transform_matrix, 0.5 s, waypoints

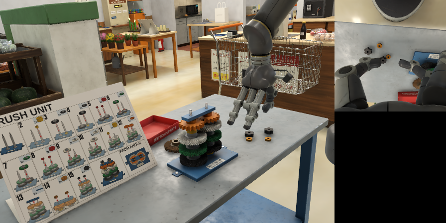R 449 67 919, 0 -3 -100, -23 97 -3, 42, tips 0 -34 158, 30 125 157, 0 31 160, -30 125 157. Base. Camera -225 771 1306, 83 -43 -35, -49 -87 -9
matrix: -0.973 -0.229 0.001 0.449 -0.229 0.973 -0.032 0.067 0.006 -0.031 -0.999 0.919; gripper: 0.042; thumb: 0.000 -0.034 0.158; index: 0.030 0.125 0.157; middle: 0.000 0.031 0.160; ring: -0.030 0.125 0.157
base: 0.000 0.000 0.000

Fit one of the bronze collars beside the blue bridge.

matrix: -0.994 0.113 0.001 0.456 0.113 0.994 0.004 0.017 0.000 0.004 -1.000 0.849; gripper: 0.041; index: 0.030 0.124 0.157; ring: -0.030 0.124 0.157
